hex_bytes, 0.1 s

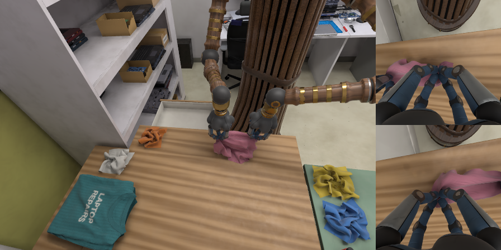R 83 818 638, 0 100 0, 42 0 -91, 3, tips 0 -11 178, 15 0 179, -1 12 180, -17 0 178. L 265 818 629, -13 98 12, 89 6 46, 7, tips 0 11 179, 13 -1 179, -2 -15 180, -13 -1 178. Base. Camera 1699, -8 74 66, 99 11 0

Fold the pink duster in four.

8AE73E81382582D81EFFF8008008008008008008008008008008008008A68A68237A883C827FFF800800800800800800800800800800800800800800800
